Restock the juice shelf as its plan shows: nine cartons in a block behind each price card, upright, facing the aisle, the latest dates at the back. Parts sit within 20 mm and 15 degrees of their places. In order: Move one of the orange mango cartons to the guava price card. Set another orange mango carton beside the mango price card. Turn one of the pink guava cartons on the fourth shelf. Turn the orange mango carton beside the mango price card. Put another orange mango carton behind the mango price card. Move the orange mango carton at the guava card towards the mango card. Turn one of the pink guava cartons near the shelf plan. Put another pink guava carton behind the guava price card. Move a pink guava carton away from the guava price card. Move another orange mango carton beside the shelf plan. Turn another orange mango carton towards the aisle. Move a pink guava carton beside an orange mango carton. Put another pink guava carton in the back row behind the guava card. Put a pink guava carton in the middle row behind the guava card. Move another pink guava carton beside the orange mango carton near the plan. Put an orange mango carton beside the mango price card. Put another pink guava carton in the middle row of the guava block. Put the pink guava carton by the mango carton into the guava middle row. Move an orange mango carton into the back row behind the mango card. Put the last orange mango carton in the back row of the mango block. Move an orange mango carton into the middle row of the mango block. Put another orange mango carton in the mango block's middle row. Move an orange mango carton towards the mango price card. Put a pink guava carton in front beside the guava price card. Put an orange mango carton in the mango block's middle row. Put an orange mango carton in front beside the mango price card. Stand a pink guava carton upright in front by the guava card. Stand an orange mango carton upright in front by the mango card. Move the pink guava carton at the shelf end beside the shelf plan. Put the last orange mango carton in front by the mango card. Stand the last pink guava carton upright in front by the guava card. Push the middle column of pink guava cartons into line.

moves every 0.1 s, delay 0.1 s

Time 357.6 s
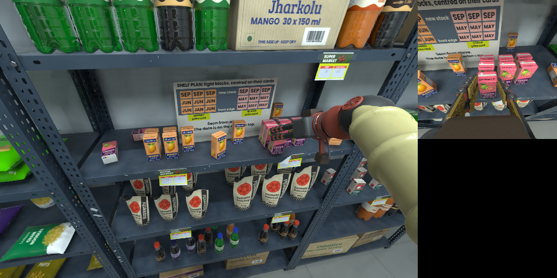C532 R561576375487558580599499517045e531541222 E490532

R500506503
R500500499500500500500
hold
hold
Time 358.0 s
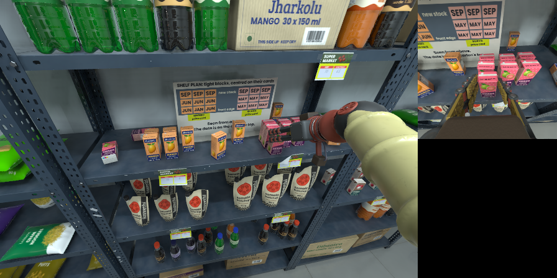C532 R561578376487558580598498517052e532541224 E490532

hold
R501499499
R501499499
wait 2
R501495495500500500510
R501492490
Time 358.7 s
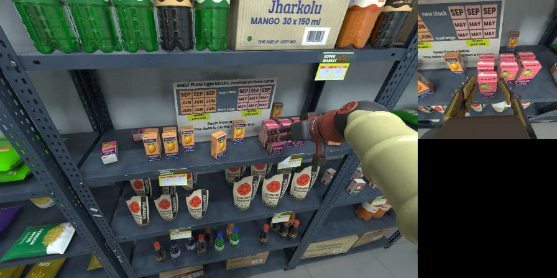C532 R561578376487558580598498517058e532541224 E490532

R500489486
R497488485500499500500
R489488485499496499500
R481489487497494498500
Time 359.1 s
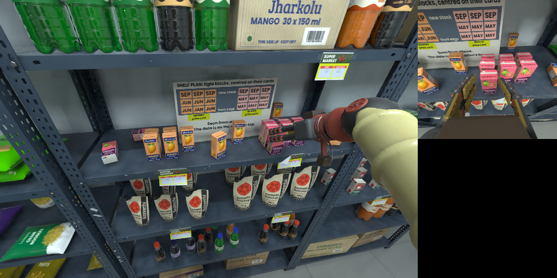C532 R560574371486558580598498518063e530542220 E490532

R469491488497491499500
R460493490497488499500
R454495493496486499500
R451498498496484499500
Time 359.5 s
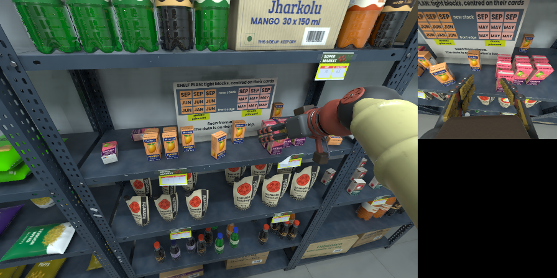C532 R547571367478562576595497530068e531542216 E490532

R452500501496484500500
R455501502496485500500
R464500501497488500500
R474499500498491501500
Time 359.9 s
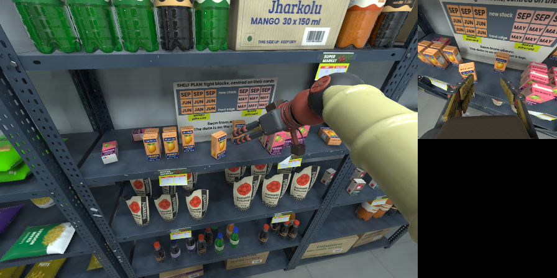C532 R526571367464567565586497551068e537541220 E490532

R487498499499495501500
hold
hold
hold
